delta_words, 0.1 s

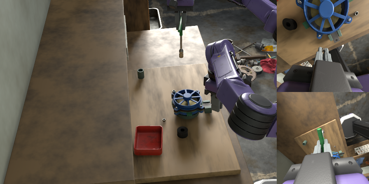R 106 767 1364, 0 100 0, 98 0 -18, 11. L 200 899 1039, 0 100 0, 60 0 80, 9. Base. Camera 982, -5 62 78, 100 7 0

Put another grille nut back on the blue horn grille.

R up 1 close 11 L left 28 up 26 away 7 ccw 4 close 9 B500500500
